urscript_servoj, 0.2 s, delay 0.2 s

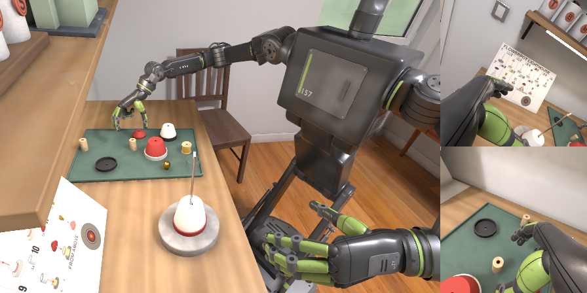R joints -15 66 10 93 -105 43 -157, 447 -488 93, 14 38 -92, 93 -36 -1, 79, tips 15 0 124, 24 94 125, 6 94 125, -10 40 66, -21 39 60. L joints 67 79 -75 112 139 -22 17, 475 198 307, -1 -93 -38, -100 1 0, 96, tips 15 12 123, 21 -106 124, 4 -106 125, -13 -107 122, -28 -104 102. Torso joints 469. Base. Camera 756 286 625, -57 -57 -59, -76 64 12
servoj([-0.2646, 1.1473, 0.1795, 1.6194, -1.8312, 0.7577, -2.7360]) # right
rq_move(46) # right
set_thumb([0.015, 0.000, 0.124]) # right
set_index([0.024, 0.094, 0.125]) # right
set_middle([0.006, 0.094, 0.125]) # right
set_ring([-0.010, 0.040, 0.066]) # right
set_little([-0.021, 0.039, 0.060]) # right
servoj([1.1647, 1.3770, -1.3144, 1.9525, 2.4204, -0.3772, 0.2928]) # left
rq_move(0) # left
set_thumb([0.015, 0.012, 0.123]) # left
set_index([0.021, -0.106, 0.124]) # left
set_middle([0.004, -0.106, 0.125]) # left
set_ring([-0.013, -0.107, 0.122]) # left
set_little([-0.028, -0.104, 0.102]) # left
set_torso([0.469])
set_base([0.000, 0.000, 0.0000])

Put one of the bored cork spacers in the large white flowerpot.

servoj([-0.2107, 1.1173, 0.1059, 1.5967, -1.8675, 0.7340, -2.7321]) # right
rq_move(93) # right
set_thumb([0.015, 0.009, 0.124]) # right
set_index([0.024, 0.083, 0.125]) # right
set_middle([0.006, 0.085, 0.125]) # right
